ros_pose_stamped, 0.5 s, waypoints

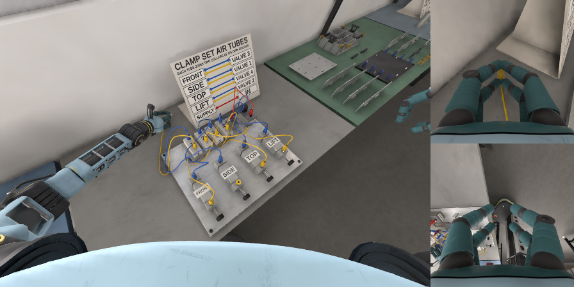R 444 -546 286, -8 12 -99, -83 -56 0, 25, tips 19 -20 131, 19 21 131, -19 20 131, -19 -21 131. L 643 243 55, 82 -29 -49, -34 -94 0, 0, tips 19 3 132, 19 -7 133, -19 -9 132, -19 6 133. Base. Head 2 57. Camera 123 1 651, 54 2 -84, 3 -100 0
right_pose: {position: {x: 0.4439, y: -0.5455, z: 0.2864}, orientation: {x: -0.882, y: 0.465, z: 0.065, w: 0.034}}
right_gripper: {position: 0.0249}
right_thumb: {thumb_x: 0.0186, thumb_y: -0.0203, thumb_z: 0.1312}
right_index: {index_x: 0.0186, index_y: 0.0208, index_z: 0.1312}
right_middle: {middle_x: -0.0186, middle_y: 0.0204, middle_z: 0.1311}
right_ring: {ring_x: -0.0186, ring_y: -0.0207, ring_z: 0.1311}
left_pose: {position: {x: 0.6430, y: 0.2432, z: 0.0552}, orientation: {x: 0.849, y: -0.147, z: 0.500, w: 0.087}}
left_gripper: {position: 0.0000}
left_thumb: {thumb_x: 0.0186, thumb_y: 0.0032, thumb_z: 0.1317}
left_index: {index_x: 0.0186, index_y: -0.0068, index_z: 0.1329}
left_middle: {middle_x: -0.0186, middle_y: -0.0093, middle_z: 0.1325}
left_ring: {ring_x: -0.0186, ring_y: 0.0061, ring_z: 0.1325}
base: {forward: 0.0000, left: 0.0000, turn_left: 0.000}
head: {pan: 0.027, tilt: 1.002}

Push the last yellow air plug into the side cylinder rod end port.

right_pose: {position: {x: 0.4437, y: -0.5454, z: 0.2865}, orientation: {x: -0.882, y: 0.465, z: 0.064, w: 0.034}}
right_gripper: {position: 0.0246}
right_ring: {ring_x: -0.0186, ring_y: -0.0204, ring_z: 0.1311}
left_thumb: {thumb_x: 0.0186, thumb_y: -0.0115, thumb_z: 0.1239}
left_index: {index_x: 0.0186, index_y: 0.0179, index_z: 0.1189}
left_middle: {middle_x: -0.0186, middle_y: 0.0151, middle_z: 0.1195}
left_ring: {ring_x: -0.0186, ring_y: -0.0161, ring_z: 0.1197}
base: {forward: 0.0001, left: 0.0002, turn_left: 0.000}
